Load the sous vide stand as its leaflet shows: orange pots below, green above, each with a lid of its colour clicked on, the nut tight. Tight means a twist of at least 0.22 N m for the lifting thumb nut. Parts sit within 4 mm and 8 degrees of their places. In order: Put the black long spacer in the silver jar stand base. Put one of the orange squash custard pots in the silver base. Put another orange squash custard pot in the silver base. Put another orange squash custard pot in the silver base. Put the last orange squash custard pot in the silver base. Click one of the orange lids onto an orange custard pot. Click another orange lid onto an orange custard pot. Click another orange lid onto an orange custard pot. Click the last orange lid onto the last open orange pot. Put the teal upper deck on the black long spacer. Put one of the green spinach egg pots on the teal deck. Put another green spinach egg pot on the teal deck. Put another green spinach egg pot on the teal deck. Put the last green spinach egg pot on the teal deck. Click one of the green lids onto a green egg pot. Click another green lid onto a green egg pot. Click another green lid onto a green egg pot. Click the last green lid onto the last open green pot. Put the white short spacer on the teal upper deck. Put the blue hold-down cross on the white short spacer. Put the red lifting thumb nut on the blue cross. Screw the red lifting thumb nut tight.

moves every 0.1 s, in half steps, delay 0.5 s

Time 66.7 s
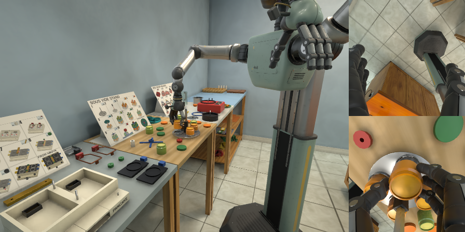C516 R506599546500600500436500576048t500465645i523524647m500531647r477520647e539486598 L579504380499600500478500597126t500576645i523426647m500426647r477426647e656427385

hold
hold
hold
Rt500511498i500493499m500493499r500495499
Rt500504500i500498500m500498500r500498500
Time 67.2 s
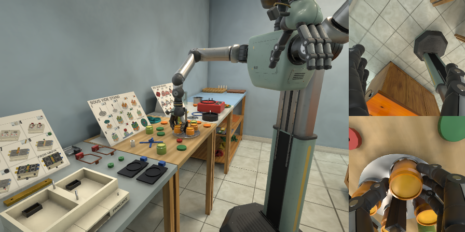C516 R506608547499600499436500577048t500465645i523524647m500531647r477520647e538490597 L579504380499600500478500597126t500576645i523426647m500426647r477426647e656427385

Rt500499500i500501500m500501500r500501500
hold
Rt500499500i500501500m500501500r500501500
Ri500501500m500501500r500501500
Rt500497500i500503500m500503500r500503500
Rt500493500i500510500m500506500r500510500
Rt500489500i500515500m500509500r500517500
Rt500491500r500518500
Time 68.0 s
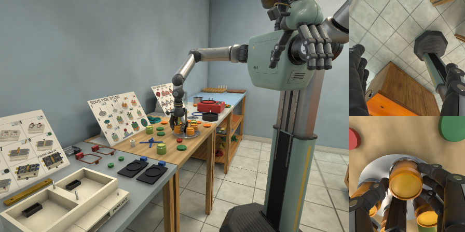C516 R506608547499600499436500577052t500463645i523526647m500533647r477522647e538490597 L579504380499600500478500597126t500576645i523426647m500426647r477426647e656427385

Rt500496500m500504500r500512500
hold
R502494501t500502500
R502476501t500503500
R500456504500502500500
R489450526500516500500
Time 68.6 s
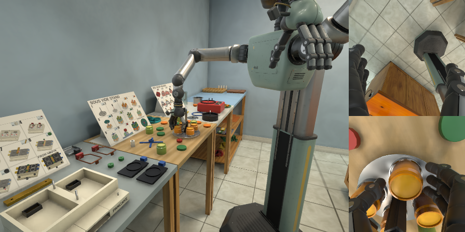C516 R506608547499600499436500577070t500454645i523540647m500541647r477540647e538490597 L579504380499600500478500597126t500576645i523426647m500426647r477426647e656427385

R476456553500532500500
R467476578501546498500
R463492595501556498500
R463504604501560498500
R464506601500560500500e519506528
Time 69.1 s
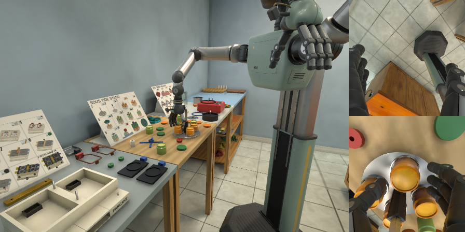C516 R505600549499600499440500580068t500456645i523541647m500541647r477541647e540487601 L579504380499600500478500597126t500576645i523426647m500426647r477426647e656427385

R464504603500560500500
R464502601500558500500
R467504600500558500500
R464506601500560500500
R465506599500558500500
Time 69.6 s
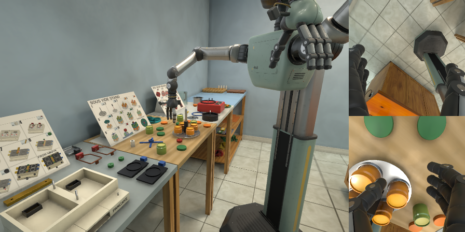C516 R495598573500600500487500599067t500456645i523541647m500541647r477541647e547487610 L579504381499600500478500597126t500576645i523426647m500426647r477426647e656427385

R468504589500552500500
R474502572502542501500
R484500548502528501500
R494498521500514500500
R501498507
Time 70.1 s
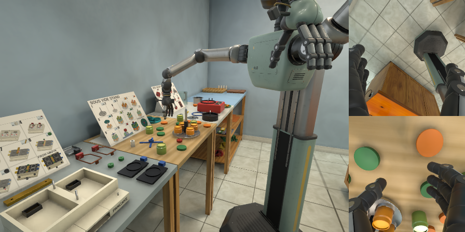C516 R484600601500600500541500591067t500456645i523541647m500541647r477541647e549492613 L579504381499600500478500597126t500576645i523426647m500426647r477426647e656427386

hold
hold
hold
hold
R501520498
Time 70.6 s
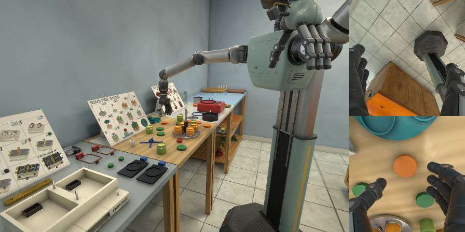C516 R480601613500600499562500579067t500456645i523541647m500541647r477541647e547495610 L579504381499600500478500597126t500576645i523426647m500426647r477426647e656427386

R500542496
R501558494502500501500
R500562496
R503550499
R503530499
R503512499
